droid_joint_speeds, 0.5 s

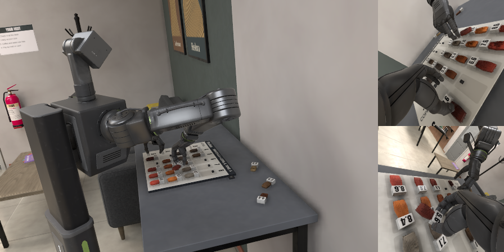R joints 104 46 -126 124 106 -30 -34, 368 -74 50, 0 -1 -100, -9 100 -1, 23, tips 12 21 104, 20 56 105, 6 56 105, -8 36 47, -18 35 43. L joints 96 64 -119 139 48 -42 43, 374 130 50, 0 0 -100, -66 75 0, 52, tips 13 -7 105, 20 -71 105, 5 -71 105, -8 -34 56, -18 -33 49. Torso joints 733. Base. Camera -353 -1023 602, 61 73 -31, 74 -66 -11

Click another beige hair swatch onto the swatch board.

[-0.24, -0.30, 0.29, 0.07, -1.22, -0.15, 1.71, 0.91, 0.000, 0.000, 0.000, 0.000, 0.000, 0.000, 0.000, 0.000, 0.000, 0.000, 0.000, 0.000, 0.000, 0.000, 0.000, -0.06, 0.25, 0.13, -0.19, -0.19, -0.37, 0.70, 0.36, 0.000, 0.000, 0.000, 0.000, 0.000, 0.000, 0.000, 0.000, 0.000, 0.000, 0.000, 0.000, 0.000, 0.000, 0.000, 0.001, 0.000, 0.000, 0.000]
